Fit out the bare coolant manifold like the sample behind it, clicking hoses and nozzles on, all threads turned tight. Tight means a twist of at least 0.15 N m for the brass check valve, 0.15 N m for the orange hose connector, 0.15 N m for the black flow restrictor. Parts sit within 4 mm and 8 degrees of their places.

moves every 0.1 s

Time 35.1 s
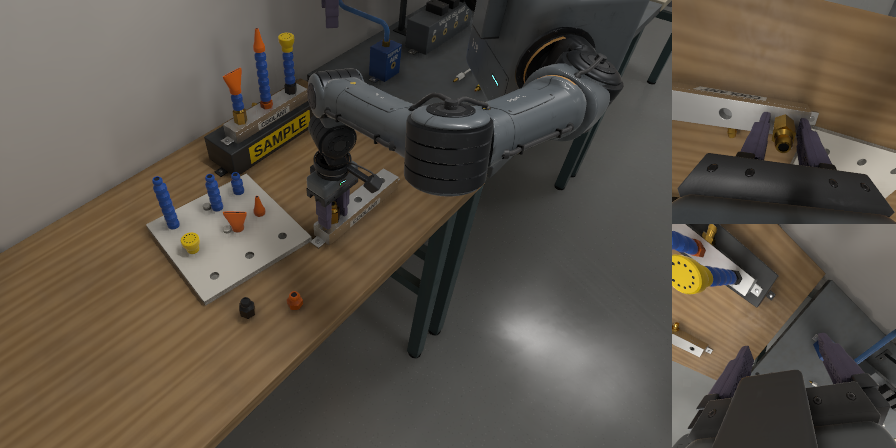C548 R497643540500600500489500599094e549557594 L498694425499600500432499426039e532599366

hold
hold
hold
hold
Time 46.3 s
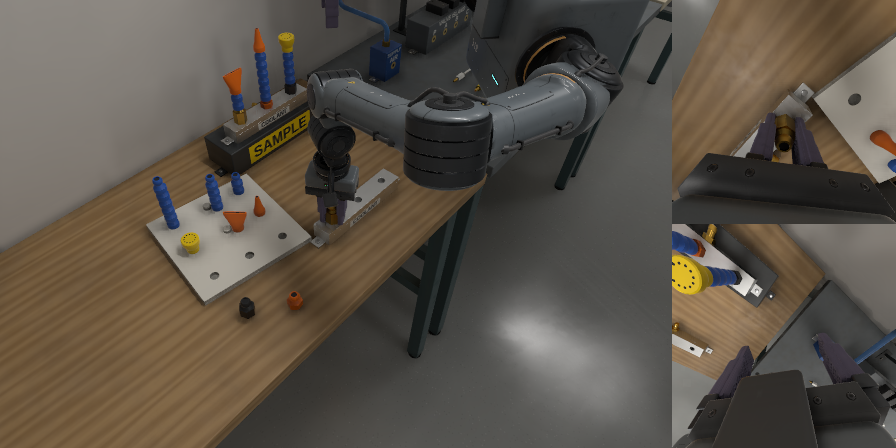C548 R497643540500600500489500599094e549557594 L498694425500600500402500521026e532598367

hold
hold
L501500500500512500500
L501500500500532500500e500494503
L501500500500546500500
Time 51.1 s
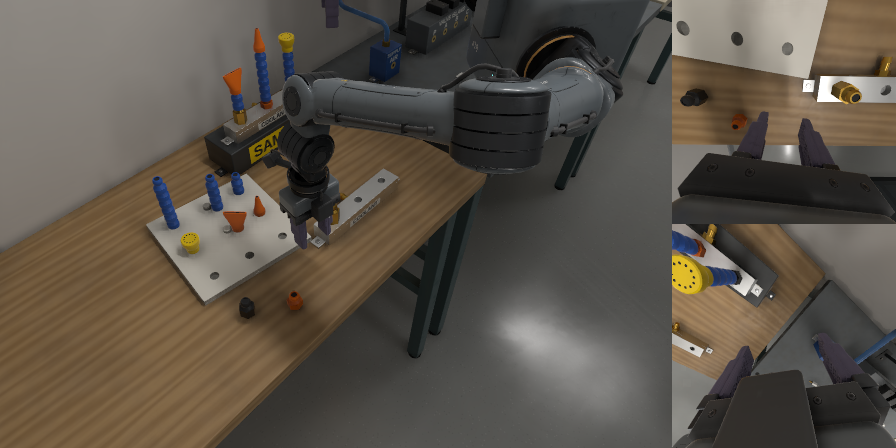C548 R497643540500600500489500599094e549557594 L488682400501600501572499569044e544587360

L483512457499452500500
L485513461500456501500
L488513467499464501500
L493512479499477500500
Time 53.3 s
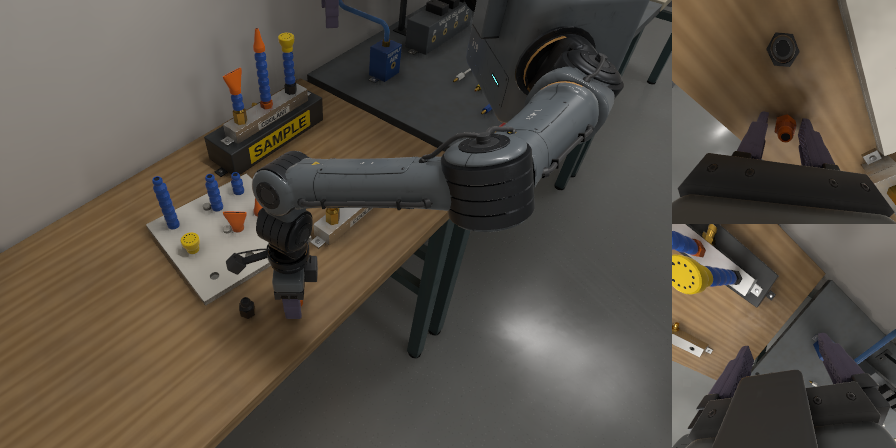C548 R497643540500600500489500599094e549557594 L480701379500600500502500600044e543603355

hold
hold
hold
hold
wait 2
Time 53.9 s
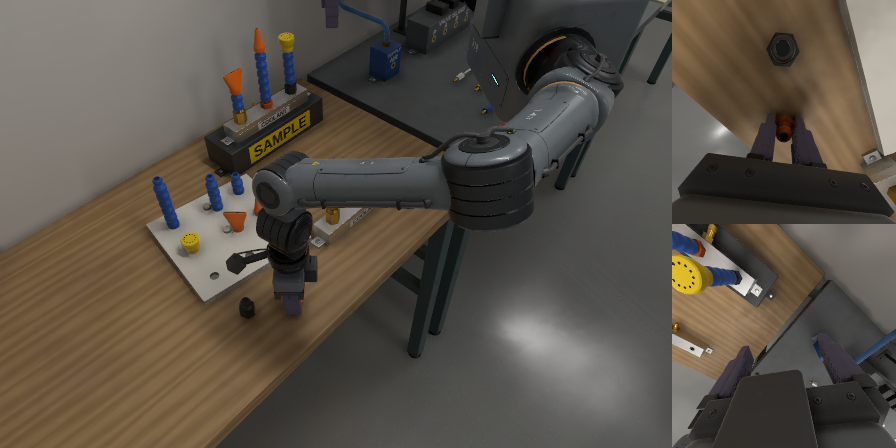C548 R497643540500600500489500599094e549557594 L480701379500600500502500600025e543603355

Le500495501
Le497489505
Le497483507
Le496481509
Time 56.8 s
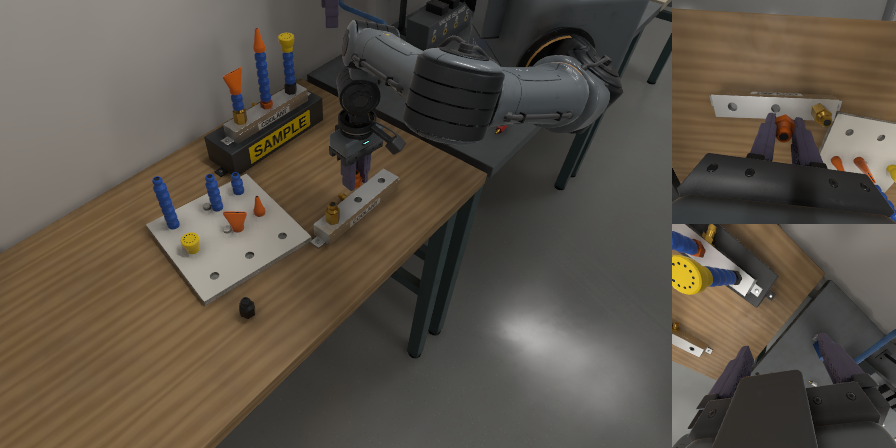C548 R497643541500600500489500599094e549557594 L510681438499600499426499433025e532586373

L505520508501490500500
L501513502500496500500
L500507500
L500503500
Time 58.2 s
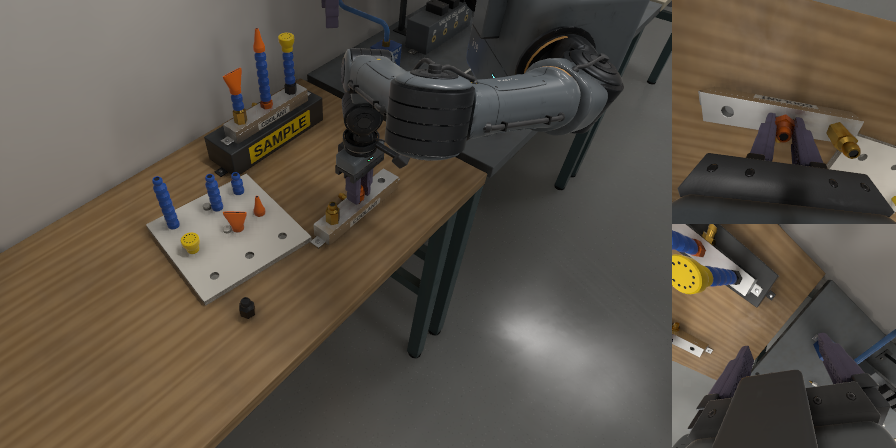C548 R497643540500600500489500599094e549557594 L511693440500600500433500426025e528593375

L500505500
hold
hold
L500502500500523500500e500497502
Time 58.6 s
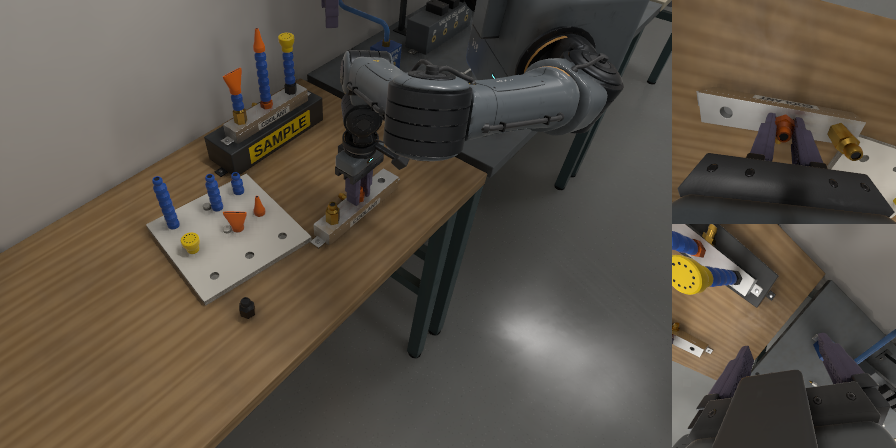C548 R497643540500600500489500599094e549557594 L511694440500600500429500429025e527594375

L500502500500546500500
L500502500500554500500e501492501
L500502500500555500500
L501502500500555500500
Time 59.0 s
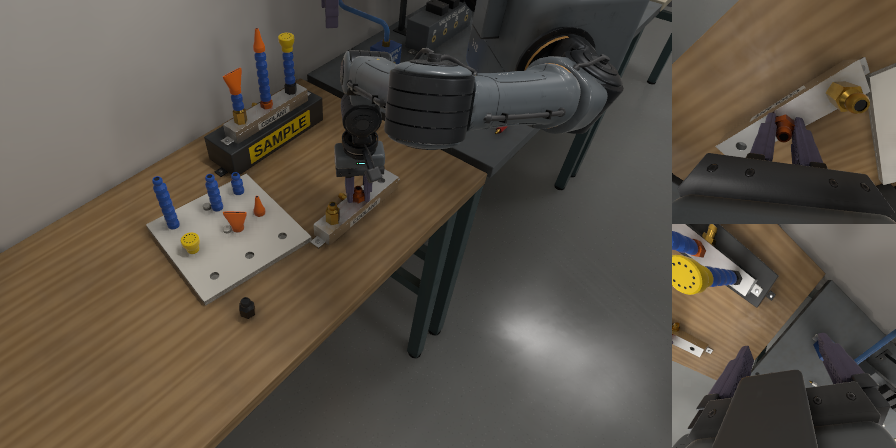C548 R497643540500600500489500599094e549557594 L511694440500600500400500493025e527591376

L501501500500555500500e501493503
L501501500500555500500
L501501500500554500500e500494504
L501501500500554500500
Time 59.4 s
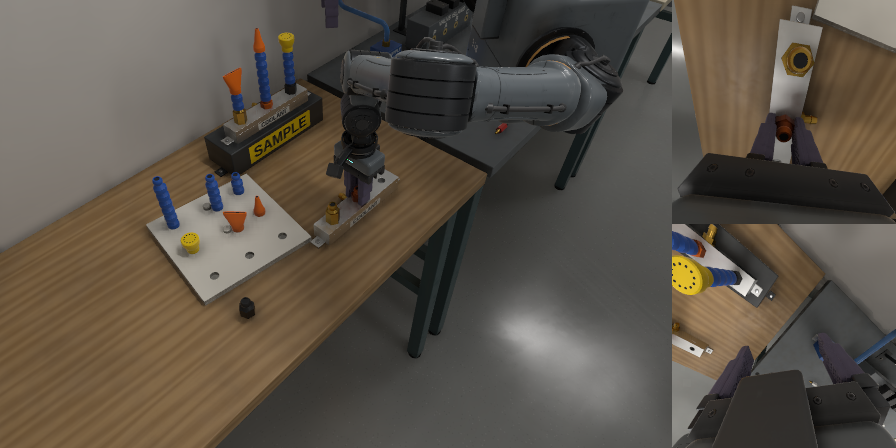C548 R497643540500600500489500599094e549557594 L511694440500600500428500570025e528588378

L502501500500554500500e501492504
L502501500500554500500
L502501500500554500500e501491504
L502501499500554500500
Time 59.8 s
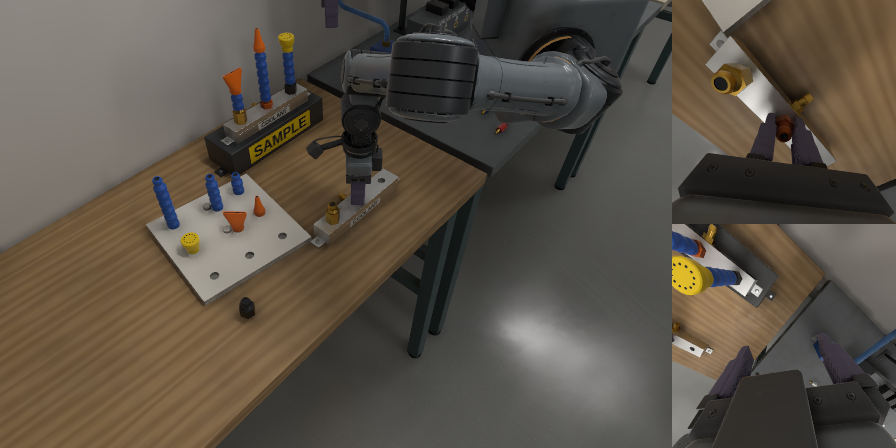C548 R497642541500600500489500599094e549557594 L511694440500600500514500599025e528584380

L502501499500554500500
L502501499500554500500e501491505
L502501499500554500500
L502501499500555500500
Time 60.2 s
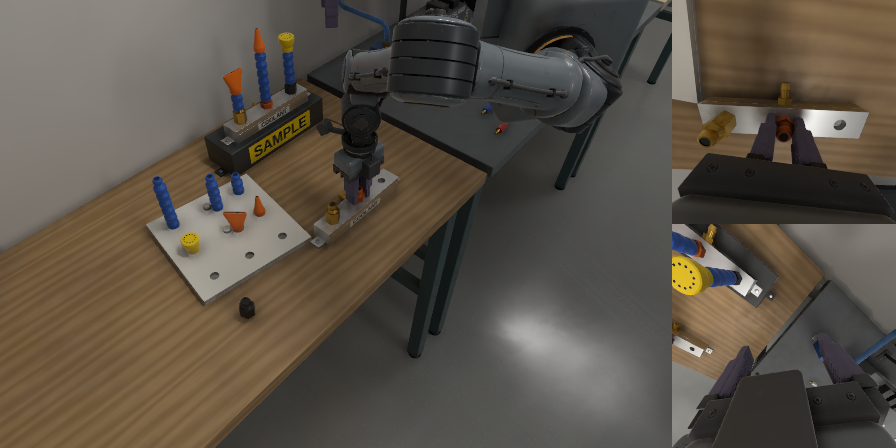C548 R497643541500600500489500599094e549557594 L511694440500600500583500556025e528581382

L502501498500555500500e501502497
L501501498500554500500
L501501498500550500500
L501501498500531500500
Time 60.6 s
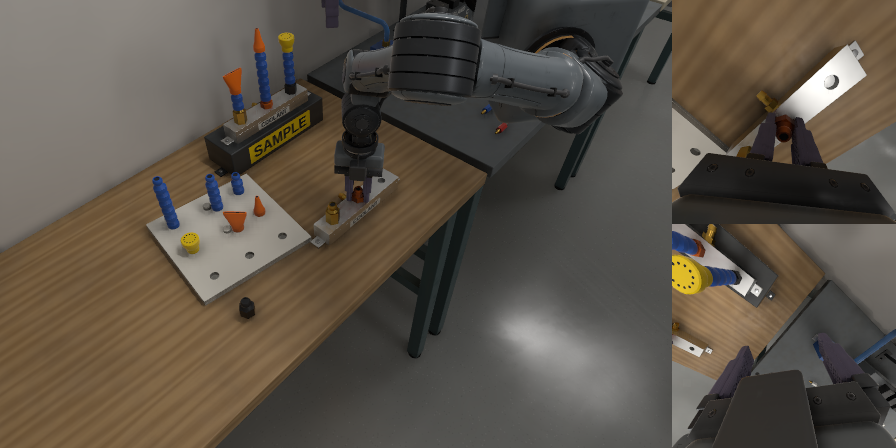C548 R497643541500600500489500599094e549557594 L511694440500600500598500483025e528580383

hold
hold
hold
L500500499500500500500
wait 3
L500500500500500500500
hold
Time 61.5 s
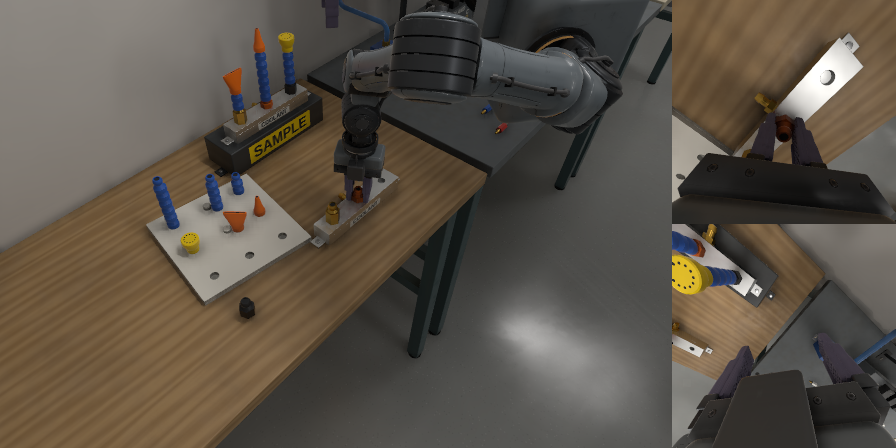C548 R497643540500600500489500599094e549557594 L511694440500600500598500478025e528580383

hold
hold
L500500500500500500513
hold
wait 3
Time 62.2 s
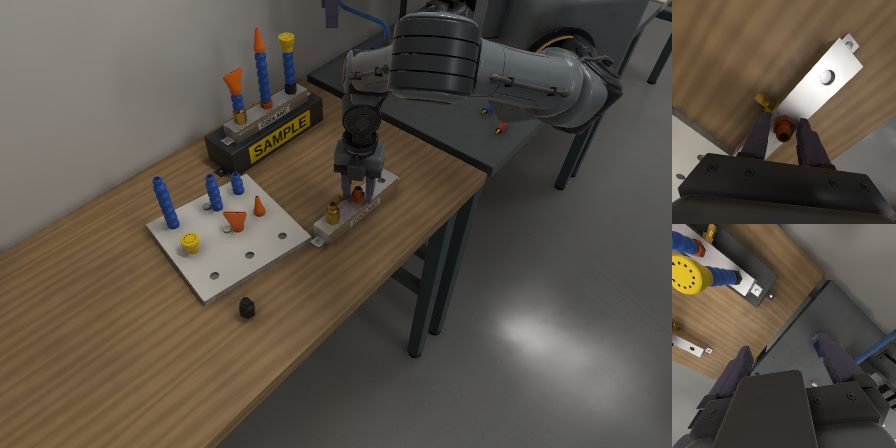C548 R497643540500600500489500599094e549557594 L511694440500600500598500478038e528580383

hold
L500500499500494500500
L500500499500474500500
L501501499500455500500
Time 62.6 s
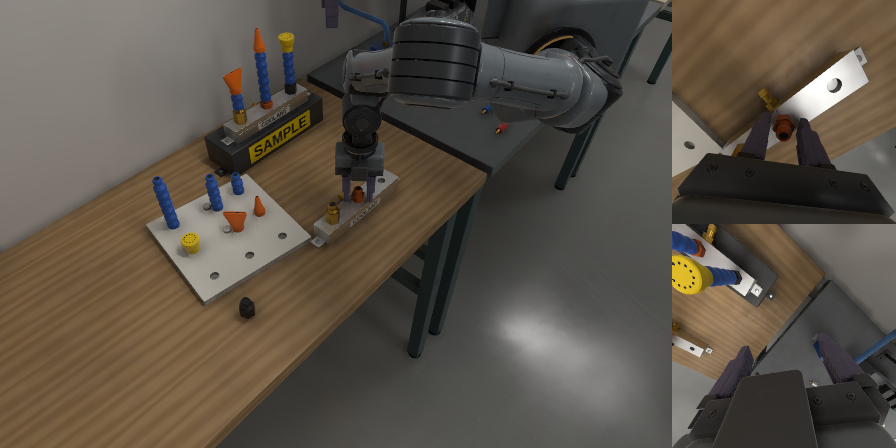C548 R497643540500600500489500599094e549557594 L511694440500600500600500506038e528581382

L501501499500447500500e499507495
L500500500500446500500
L500500500500446500500
L500500500500446500500e500507496
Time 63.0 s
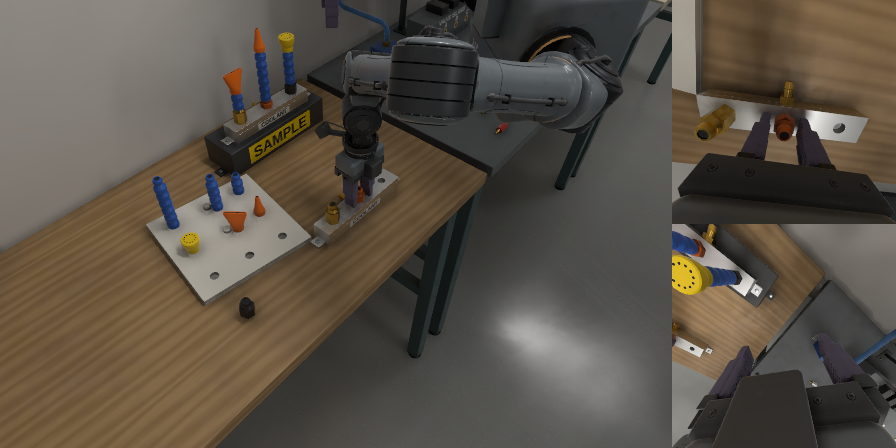C548 R497643541500600500489500599094e549557594 L511694440500600500571500571038e528585379

L500500500500446500500
L500500500500446500500
L500500500500446500500e499506496
L500500500500446500500
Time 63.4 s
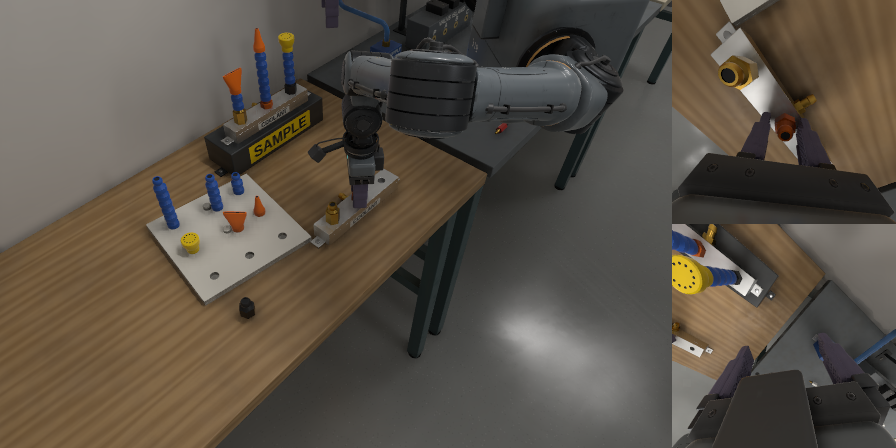C548 R497642540500600500489500599094e549557594 L511694440500600500484500599038e528588378

L499500500500446500500
L500500500500446500500e500506496
L500500500500446500500
L500500500500446500500e499506498
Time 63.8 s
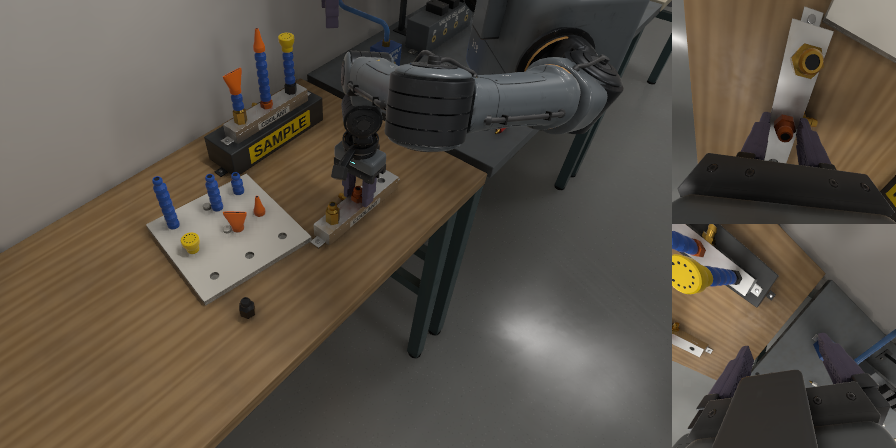C548 R497643540500600500489500599094e549557594 L511694440500600500416500554038e527591376

L500500500500446500500
L500500500501446500500e500507498
L500501500501446500500
L500500500500446499500
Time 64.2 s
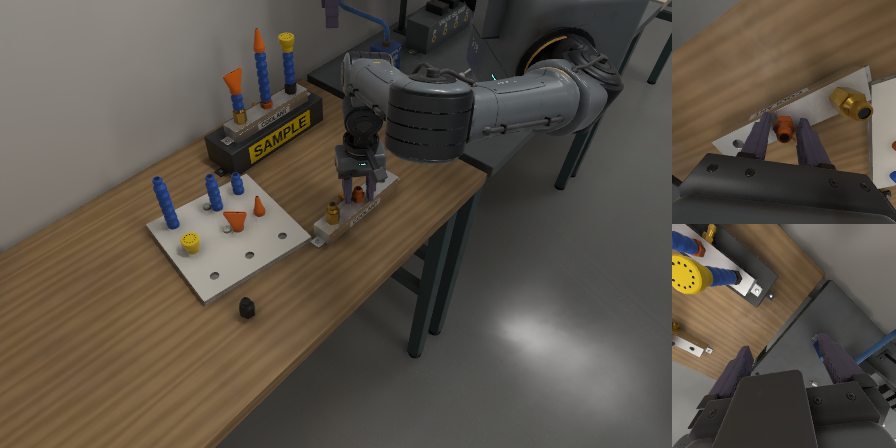C548 R497643540500600500489500599094e549557594 L511694440499600501403500474038e527595374

L500500500500446499500e499505500
L500500500500451500476
L500500500500471500500
hold
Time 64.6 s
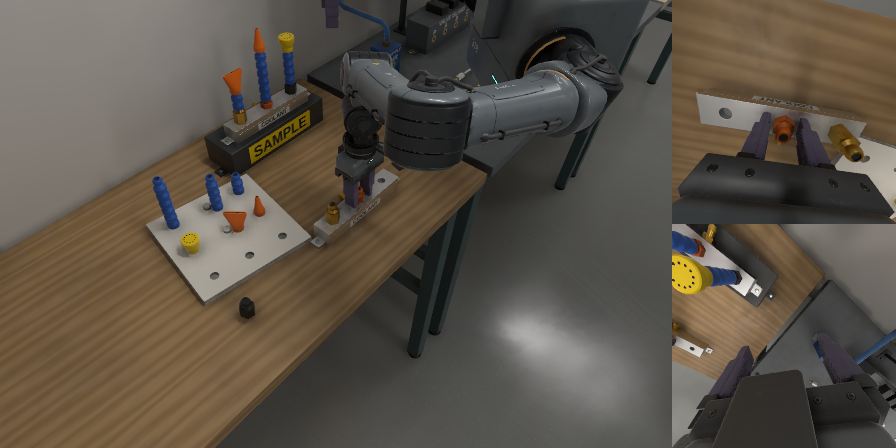C548 R497643540500600500489500599094e549557594 L511694440500600500433500426038e527597374

hold
hold
hold
L500500500500505500500
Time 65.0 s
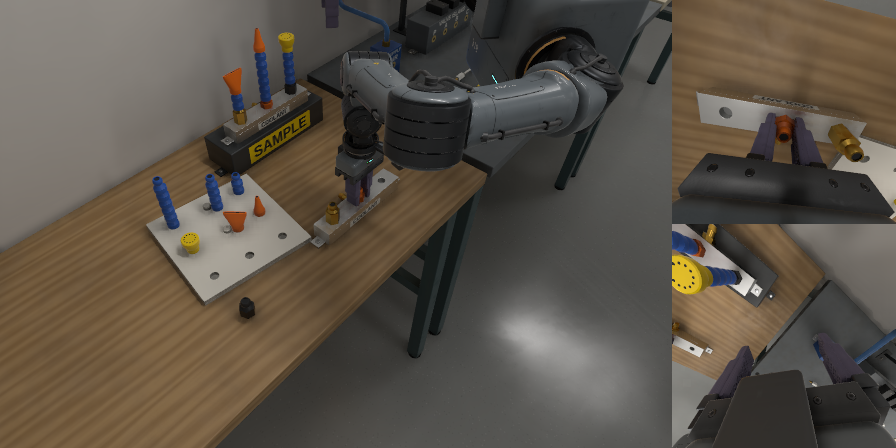C548 R497643541500600500489500599094e549557594 L511694440500600500433500426025e527597374

L500500500500525500500
L500500500500545500500e501492501
L500500500500553500500
L500500500500554500500
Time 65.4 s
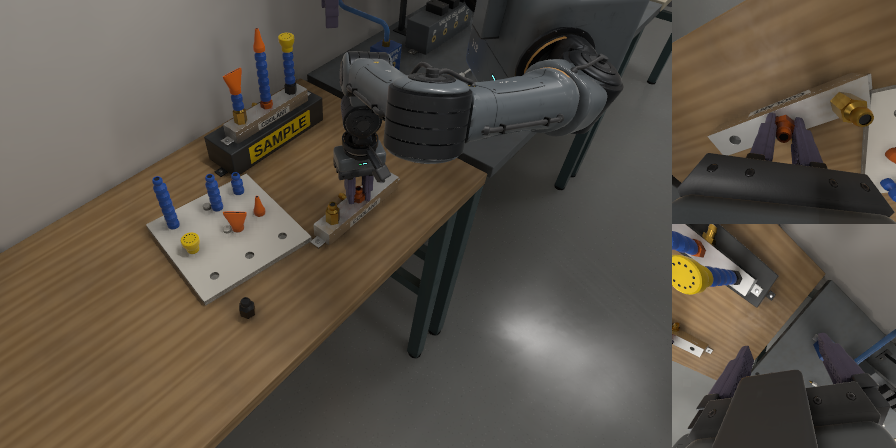C548 R497643540500600500489500599094e549557594 L511694440500600500403500475025e527595375

L501500500500554500500e500493504
L501500500500554501500
L501500500500554500500
L501500500500554500500e501492504
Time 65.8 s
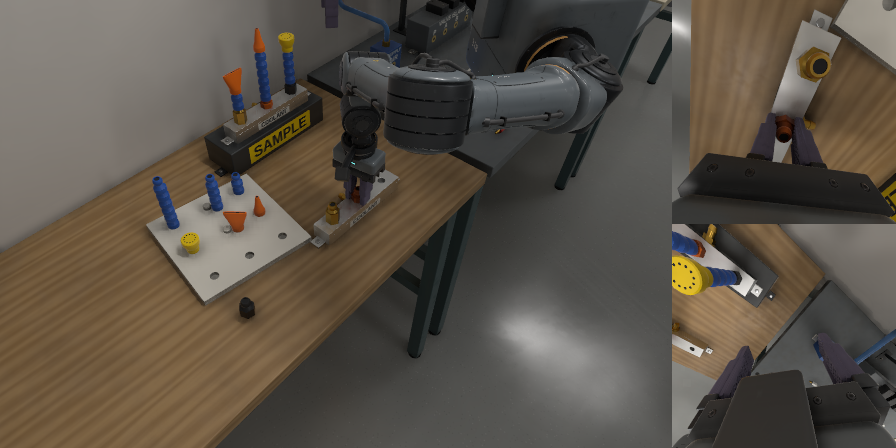C548 R497643541500600500489500599094e549557594 L511694440500600500423500563025e527592376

L501500500500554501500
L502500500500554500500
L502500500500555500500e501491502
L502500500500554500500
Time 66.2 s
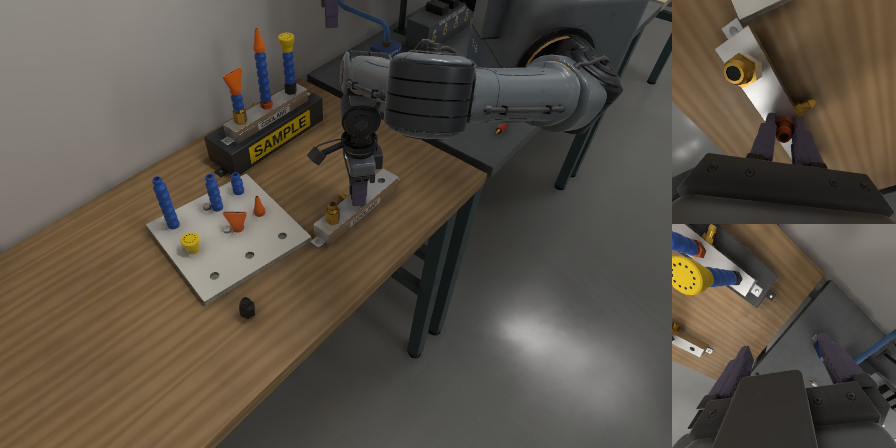C548 R497642541500600500489500599094e549557594 L511694440500600500496500600025e527589378

L502500499500554500500
L502500499501554500500e502492503
L502500499500554500500
L502500499500554500500
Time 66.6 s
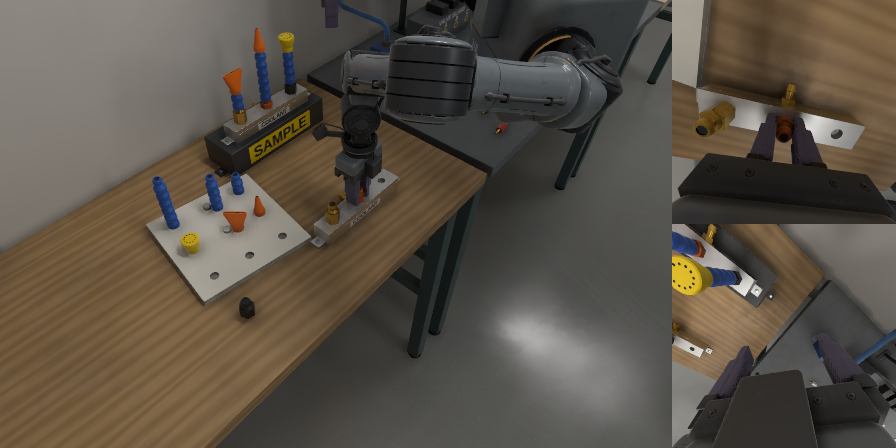C548 R497643541500600500489500599094e549557594 L511694440500600500571500570025e527585380

L502500499500554500500e502492503
L502500498500555500500
L501500498500554500500e502491504
L501500498500549500500
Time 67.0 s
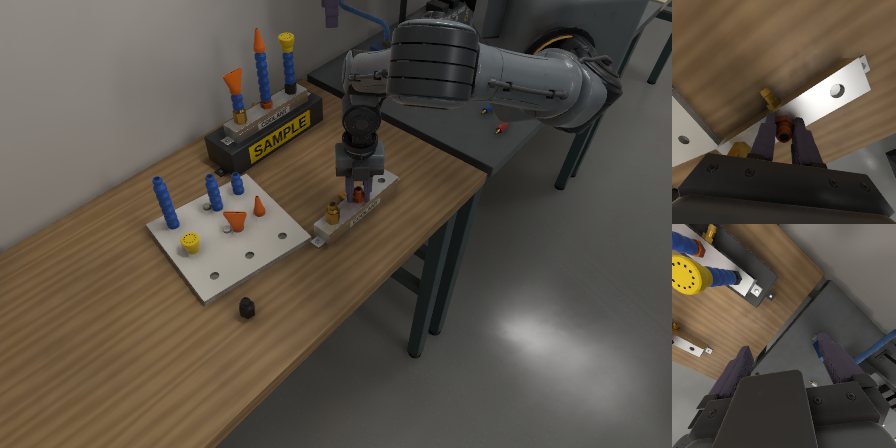C548 R497642541500600500489500599094e549557594 L511694440500600500600500495025e528582382

L501500498500529500500
hold
hold
L500500499500500500500
hold
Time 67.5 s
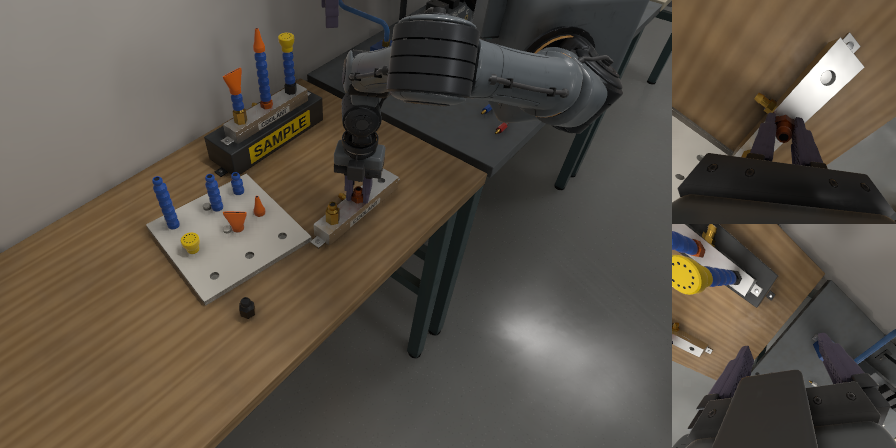C548 R497643541500600500489500599094e549557594 L511694440500600500598500478025e528581383

hold
hold
hold
L500500500500500500500
hold
hold
hold
L500500500500500500513
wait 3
